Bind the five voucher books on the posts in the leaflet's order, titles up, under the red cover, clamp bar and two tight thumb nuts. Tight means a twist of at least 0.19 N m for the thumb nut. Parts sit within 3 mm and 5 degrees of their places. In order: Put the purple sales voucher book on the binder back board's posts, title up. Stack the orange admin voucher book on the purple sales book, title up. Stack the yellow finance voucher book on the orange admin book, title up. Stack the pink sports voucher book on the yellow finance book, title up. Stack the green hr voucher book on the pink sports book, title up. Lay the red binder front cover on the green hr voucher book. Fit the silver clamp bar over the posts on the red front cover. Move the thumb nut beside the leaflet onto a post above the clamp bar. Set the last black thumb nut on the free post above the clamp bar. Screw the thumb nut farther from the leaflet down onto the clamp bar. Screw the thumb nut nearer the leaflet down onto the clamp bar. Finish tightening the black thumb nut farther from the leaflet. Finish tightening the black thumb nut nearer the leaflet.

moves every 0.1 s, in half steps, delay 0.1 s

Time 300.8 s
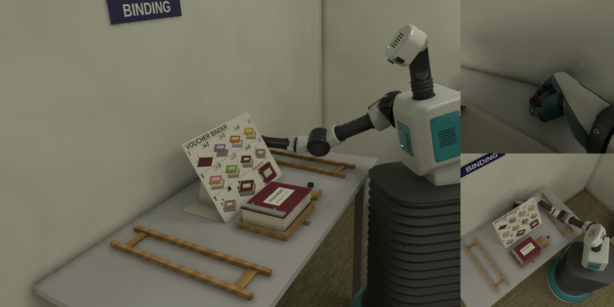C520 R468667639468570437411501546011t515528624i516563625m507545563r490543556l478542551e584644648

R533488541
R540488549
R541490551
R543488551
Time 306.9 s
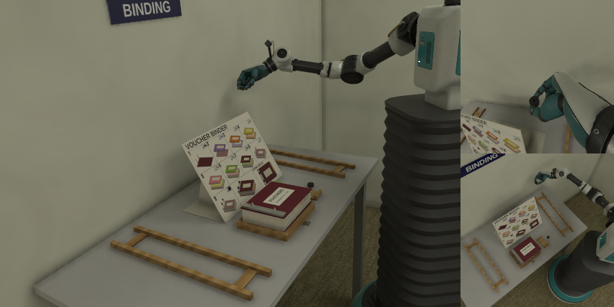C520 R508585673452557433419501559011t516528624i516563625m507545563r490543556l478542550e626576675

B511532492
B513537490
B514542489
B516547488
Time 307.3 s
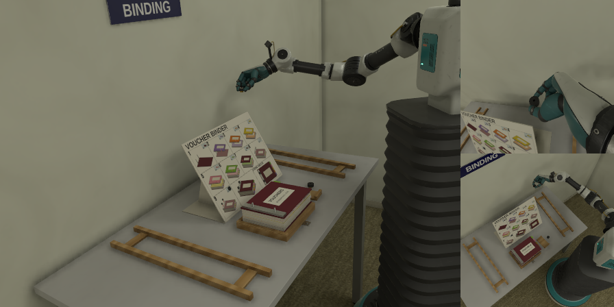C520 R506584662451557435420501561011t516528624i516563625m507545563r490543556l478542550e625577663

B518551487
B520556485
B521560484
B522562484
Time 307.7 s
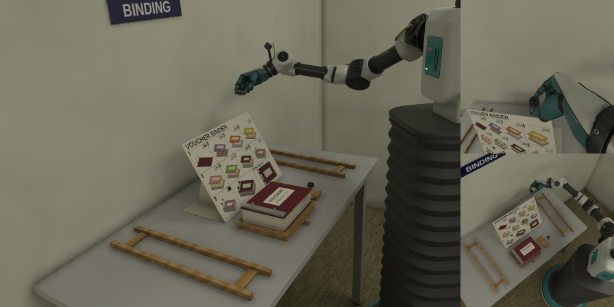C520 R504584647448557436423501564011t516528624i516563625m507545563r490543556l478542550e623576643

B523565484
B524568483
B525569482
B525570481
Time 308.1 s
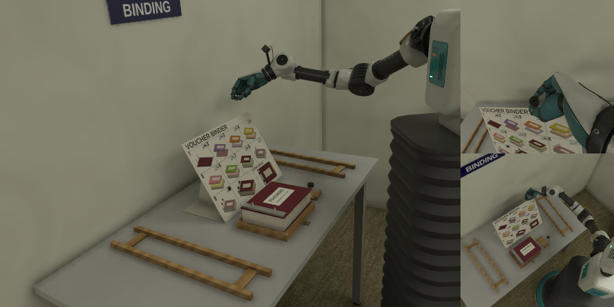C520 R500584627445557439426501567011t516528624i516563625m507545563r490543556l478542550e618576617

B525571481
B525570482
B525570482
B525569482
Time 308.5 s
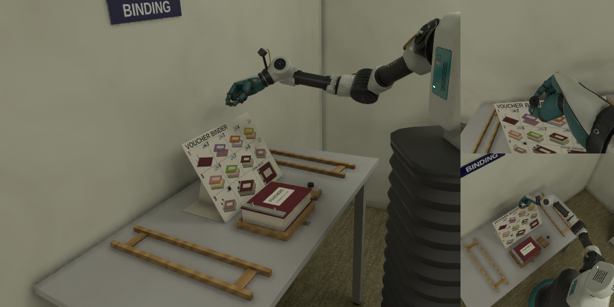C520 R495584605442557442430501571011t516528624i516563625m507545563r490543556l478542550e612576589

B524568482
B523565483
B522563484
B521558485
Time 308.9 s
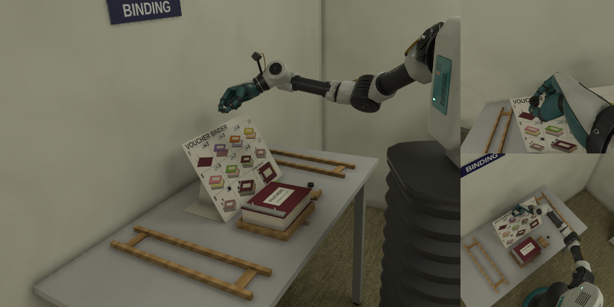C520 R488584585439557445434501575011t516528624i516563625m507545563r490543556l478542550e605576562

B520555485
B518551486
B516547488
B514541490
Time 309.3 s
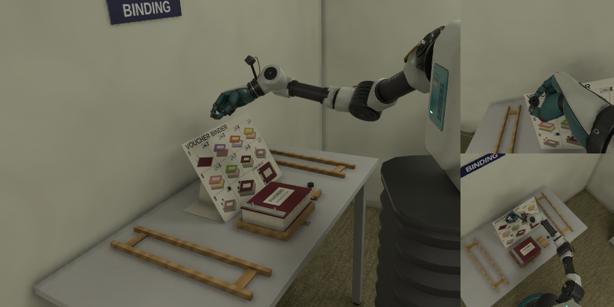C520 R482585569437557448437501578011t516528624i516563625m507545563r490543556l478542550e598576541

B512536491
B510531492
B509525493
B507518495
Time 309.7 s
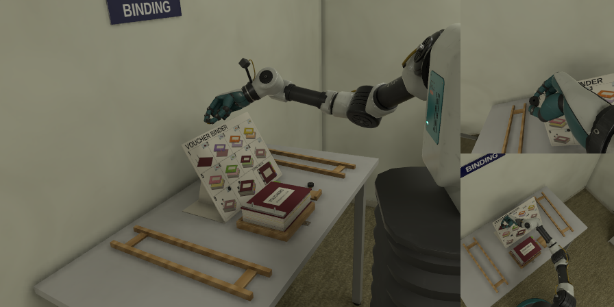C520 R478584557435557450439501579011t516528624i516563625m507545563r490543556l478542550e593576527

B504512497
B502506499
hold
hold
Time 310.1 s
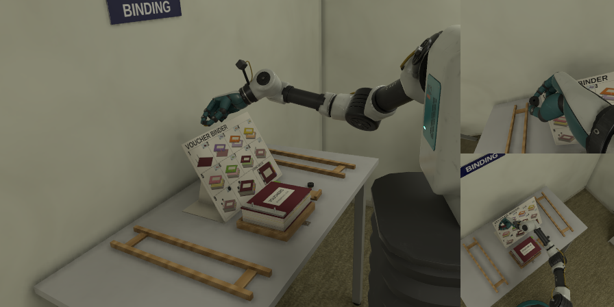C520 R476584554435557451440501580011t516528624i516563625m507545563r490543556l478542550e591576522

hold
hold
hold
hold
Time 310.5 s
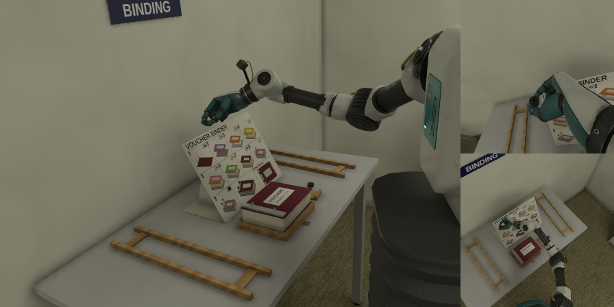C520 R477584554435557450440501580011t516528624i516563625m507545563r490543556l478542550e591576522

R501496494 B500499500
R501498494 B500498500
R502498492 B500497500
R500496490 B500496500
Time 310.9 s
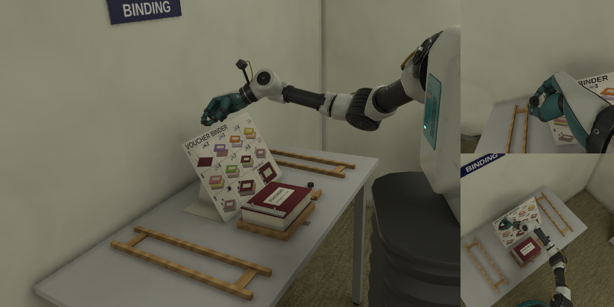C520 R476584553435558451440501580011t516528624i516563625m507545563r490543556l478542550e591577522

R499494487 B500495500
R499494485 B501494500
R500496484 B501493500
R498496481 B500492500
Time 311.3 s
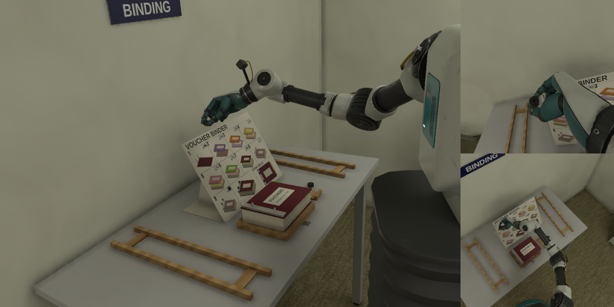C520 R476584554435557451440501580011t516528624i516563625m507545563r490543556l478542550e592577524

R499498479 B500492500
R499496477 B501491500
R498496475 B501490500
R496496474 B501489500
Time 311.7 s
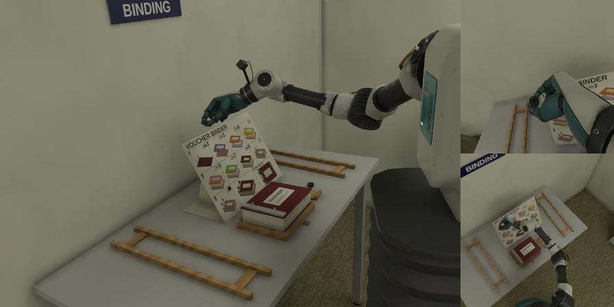C520 R477584554435557451440501580011t516528624i516563625m507545563r490543556l478542550e593578527

R496496474 B501488500
R498496473 B500487500
R497496470 B500487500
R499496469 B501486500
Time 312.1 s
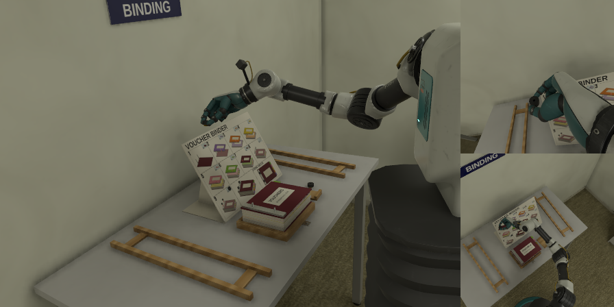C520 R476584554435557451440501580011t516528624i516563625m507545563r490543556l478542550e595579531

R497496468 B501486500
R495496468 B501485500
R494496466 B501485500
R496496466 B501484500
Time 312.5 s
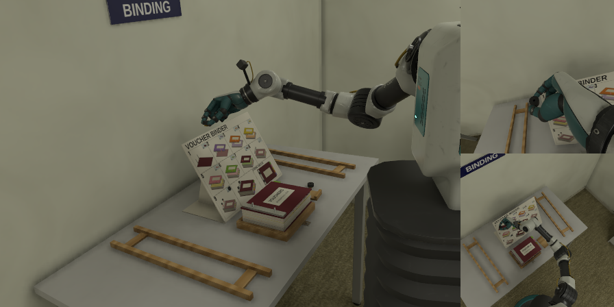C520 R477584554435557451440501580011t516528624i516563625m507545563r490543556l478542550e596580537

R496496464 B501484500
R495496462 B501483500
R495498462 B501483500
R495496462 B501482500
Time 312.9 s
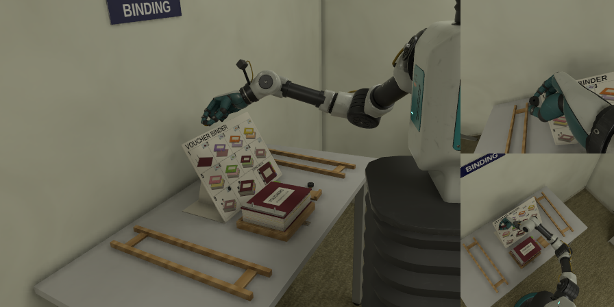C520 R476584554435557451440501580011t516528624i516563625m507545563r490543556l478542550e597582542

R497494462 B501482500
R495496462 B501482501
R495496462 B501483501
R493496459 B501482500
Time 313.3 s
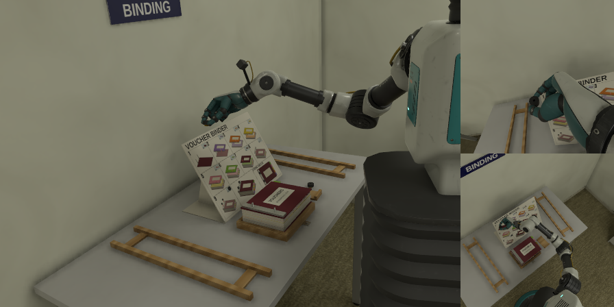C520 R477585554435557450440501580011t516528624i516563625m507545563r490543556l478542550e597584548

R495496460 B501482500
R497496462 B501482500
R496496464 B501483500
R495496462 B501483500
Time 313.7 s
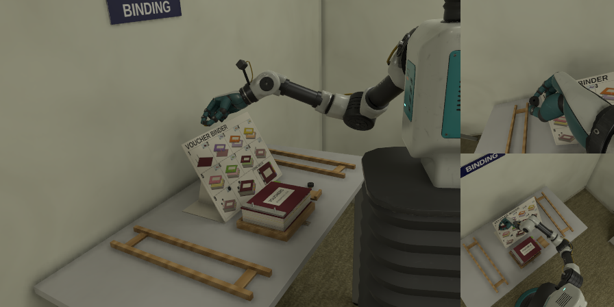C520 R476584554435557451440501580011t516528624i516563625m507545563r490543556l478542550e597587553

R495496462 B501483500
R495496462 B501483500
R496496466 B501483500
R496496464 B501483500
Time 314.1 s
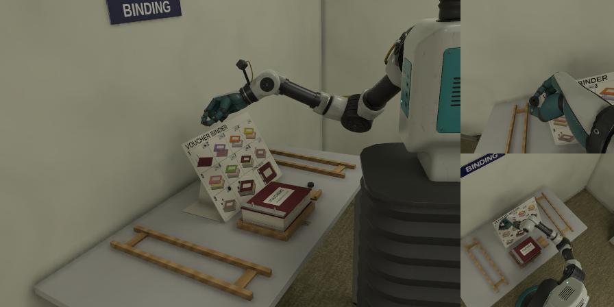C520 R476585554435557450440501580011t516528624i516563625m507545563r490543556l478542550e596590557

R496496466 B501484500
R496496466 B501485500
R496496464 B501485500
R496496466 B501486500
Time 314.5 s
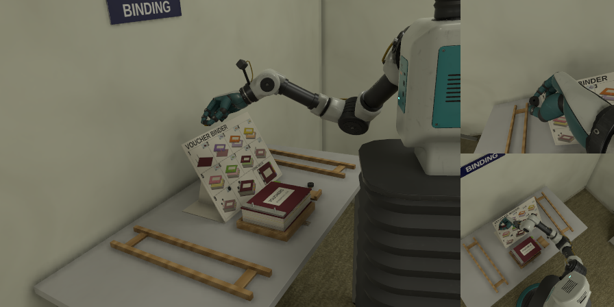C520 R476584554435557450440501580011t516528624i516563625m507545563r490543556l478542550e594592560

R497498470 B501487500
R496496472 B501487500
R498496473 B501487500
R498496475 B500488500
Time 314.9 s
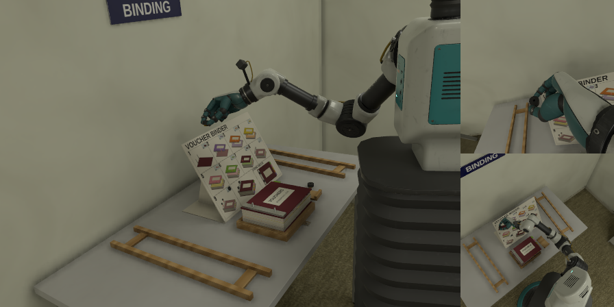C520 R476584554435557450440501580011t516528624i516563625m507545563r490543556l478542550e593595562

R498498475 B500489500
R498496475 B501490500
R499496477 B501491500
R496496481 B500492500
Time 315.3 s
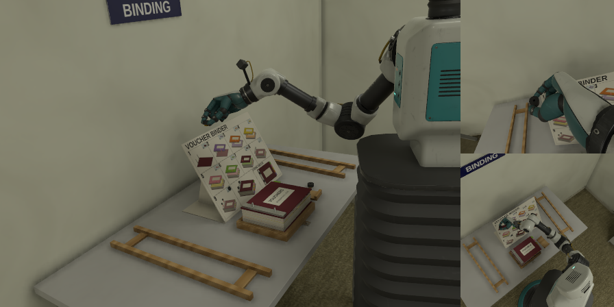C520 R477584554435557450440501580011t516528624i516563625m507545563r490543556l478542550e592597563

R498496483 B500492500
R500496484 B501493500
R501496486 B501494500
R499498487t500511497i502487496 B500495500
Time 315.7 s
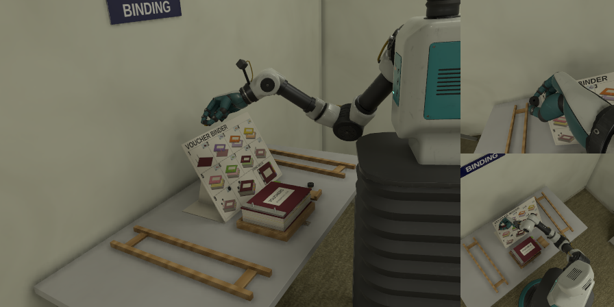C520 R477584554435557450440501580011t516528624i516563625m507545563r490543556l478542550e591599564

R498496489 B500496500
R500496490 B500497500
hold
hold
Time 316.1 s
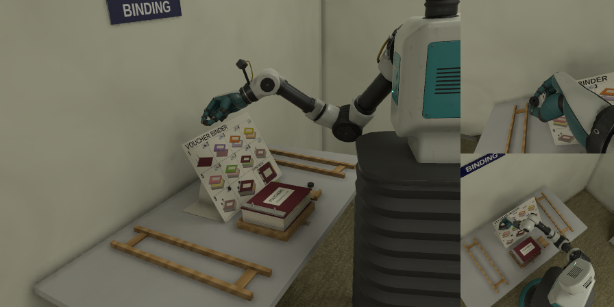C520 R476584554435557450440501580011t516528624i516562625m507545563r490543556l478542550e590599565

hold
R508506494500498500500
R517520488502496499500
R531540481505492497500
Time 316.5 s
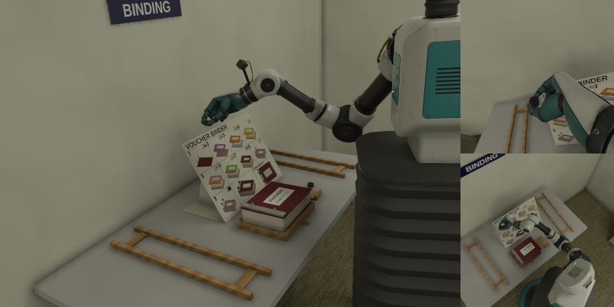C520 R477585554435557450439501580011t516528624i516562625m507545563r490543556l478542550e591600565

R544556471507488496500
R553572465508486494500
R556580462508484494500
R559584461508482494500
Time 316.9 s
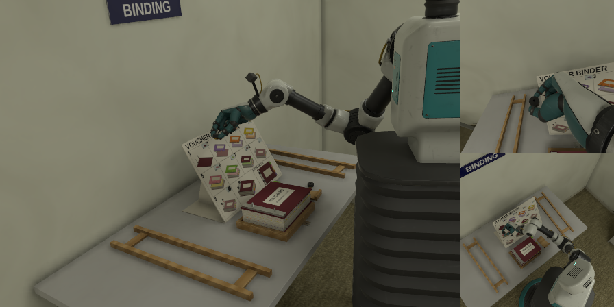C520 R485597549441562448434500575011t516528624i516562625m507545563r490543556l478542550e601603564

R559584461508482494500
R559584461508484494500
R556582462506484493500
R549580468506484493500
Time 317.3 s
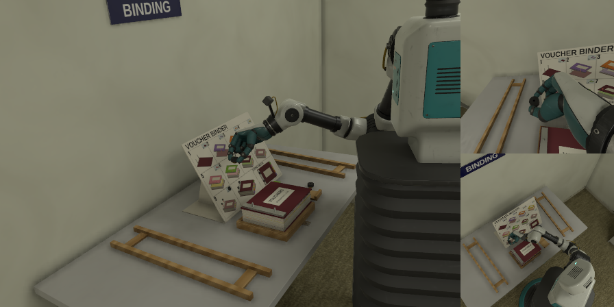C520 R497615541450567445425499567011t516528624i516562625m507545563r490543556l478542550e616608560

R539578474505486495500
R525574483
R513568491
R503554495
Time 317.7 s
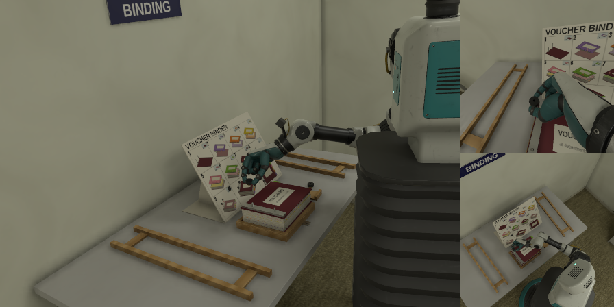C520 R506632536457571443420499560011t516528624i516562625m507545563r490543556l478542550e625610554

R499536498
R499518498t502512497i501488496
R500504498
hold
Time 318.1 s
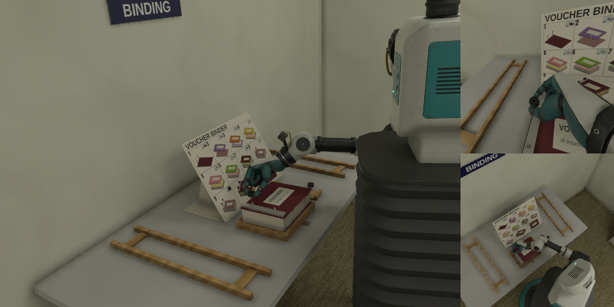C520 R506640535457570443420499559011t516528624i516562625m507545563r490543556l478542550e626612550

hold
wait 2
R499498498
R496500499
Rt500512497
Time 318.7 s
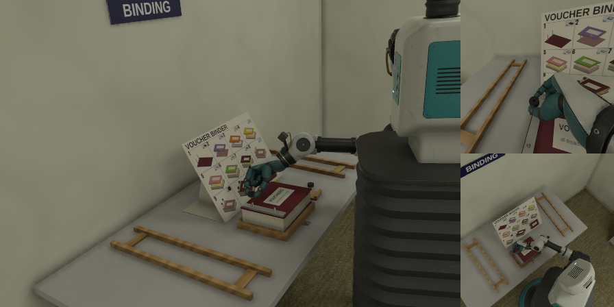C520 R507640536457570443420499560011t517528625i515562625m507545563r490543556l478542550e626612550

hold
hold
R499500498
R500504500
R500508500
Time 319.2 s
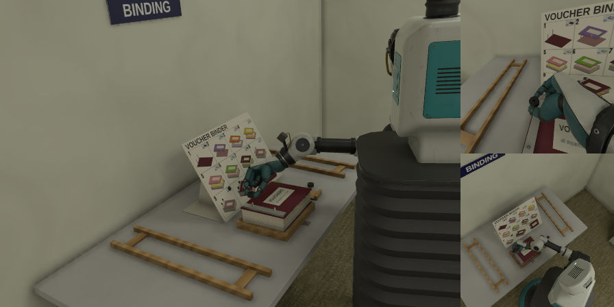C520 R506641536457570443420499560011t517528625i515562625m507545563r490543556l478542550e626612549

R502510500502500499500
R502510499t499512497
R500508498
R500506498
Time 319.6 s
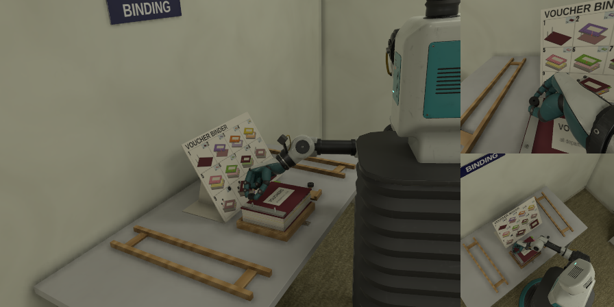C520 R507643536458571444420499560011t516528625i515562625m507545563r490543556l478542550e626613549

R498504500
R500504498
R499504498
R500506498
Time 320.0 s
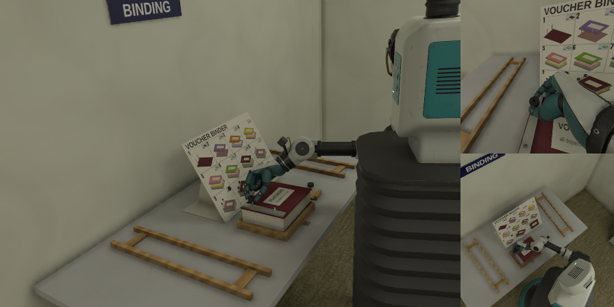C520 R507645536458571444420499560011t516528624i515562625m507545563r490543556l478542550e626613548

R499506498
R499506498
R499506498
R500506498
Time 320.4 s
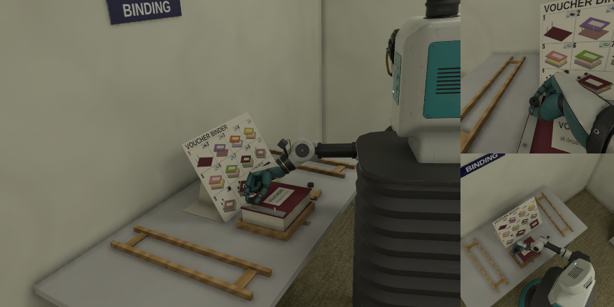C520 R507646536458571444420499560011t516528625i515562625m507545563r490543556l478542550e626613547

R500508498
R500508500
hold
hold
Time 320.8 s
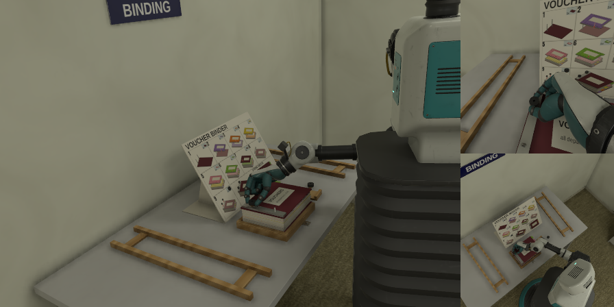C520 R507648536458571444420499560011t515528625i515562625m507545563r490543556l478542550e626613546

R499498498
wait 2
Rt500507498i501494498
Rt500501500i500499500
Rt500498500i500502500
Rt500496500i500504500
Rt500493500i500508500m500500502r500499502l500499501
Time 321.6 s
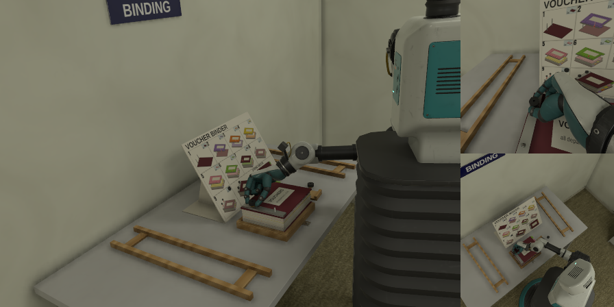C520 R507648536458571444420499560014t516525625i515564625m507545563r490543556l478542550e626614546

R499498498500502500500i500508500m500498504r500498504l500499503
Rt500498500m499500506r500497505l501498506
Rm499500506r500499506l501499504
Rt500502500m500500506l501498503
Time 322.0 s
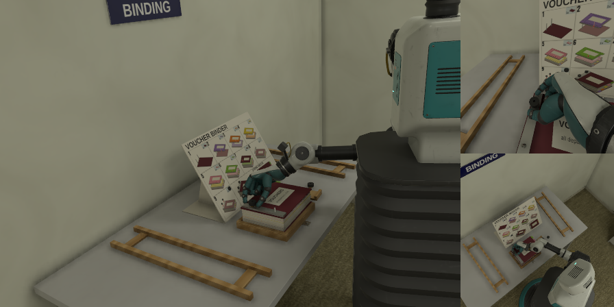C520 R506649536457571444420499560023t516520625i515572625m506544568r490540560l478540555e626614546

R500496498t499500500i500501500m500500502r500500504l501499503
R500488498m500500502r500500502
R500476500498500500500t500494500i500506500m500500502r500500502l500500502
R499460506t500487500i500513500
